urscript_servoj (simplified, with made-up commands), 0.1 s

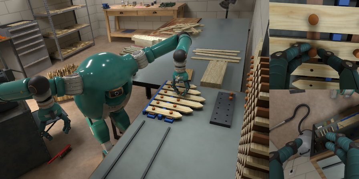R joints 129 123 -76 125 116 -104 -59, 333 -412 145, 0 0 -100, -4 100 0, 48, tips 0 -33 145, 12 32 147, -12 32 146. L joints 125 100 -83 131 -75 87 -98, 398 292 63, 3 3 -100, -91 -41 -4, 13, tips 0 15 145, 12 -16 146, -12 -14 146. Torso joints 351. Base. Camera 1058 -492 691, -71 49 -50, 61 79 -9
right: servoj([2.2596, 2.1521, -1.3276, 2.1806, 2.0175, -1.8136, -1.0283])
right: rq_move(158)
right: set_thumb([0.000, -0.033, 0.145])
right: set_index([0.012, 0.032, 0.147])
right: set_middle([-0.012, 0.032, 0.146])
left: servoj([2.1752, 1.7457, -1.4407, 2.2880, -1.3043, 1.5256, -1.7057])
left: rq_move(229)
left: set_thumb([0.000, 0.015, 0.145])
left: set_index([0.012, -0.016, 0.146])
left: set_middle([-0.012, -0.014, 0.146])
set_torso([0.351])
set_base([0.000, 0.000, 0.0000])

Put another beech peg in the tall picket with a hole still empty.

right: set_index([0.012, 0.031, 0.147])
left: servoj([2.1750, 1.7460, -1.4407, 2.2876, -1.3040, 1.5247, -1.7059])
left: rq_move(218)
left: set_thumb([0.000, 0.018, 0.145])
left: set_index([0.012, -0.017, 0.146])
left: set_middle([-0.012, -0.017, 0.146])
set_base([0.000, 0.000, 0.0002])
